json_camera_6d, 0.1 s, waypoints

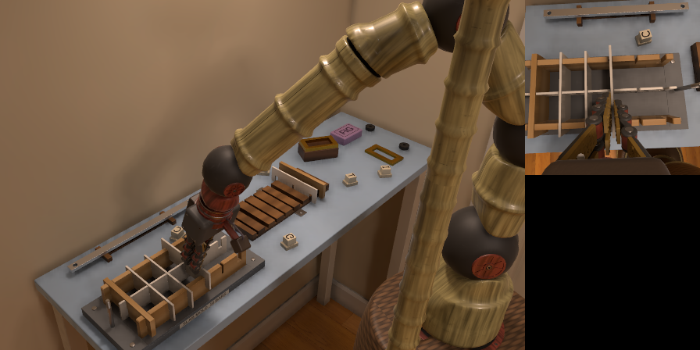R -134 167 1076, -28 63 73, 69 -40 61, 3. Camera 834, 2 -83 -56
{"arm": {"position": [-0.134, 0.167, 1.076], "rotation": [-0.670, -0.671, 0.319, 0.687, -0.396, 0.609], "gripper": 0.003}}

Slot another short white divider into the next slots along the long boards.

{"arm": {"position": [-0.134, 0.180, 1.085], "rotation": [-0.675, -0.669, 0.311, 0.679, -0.399, 0.616], "gripper": 0.000}}
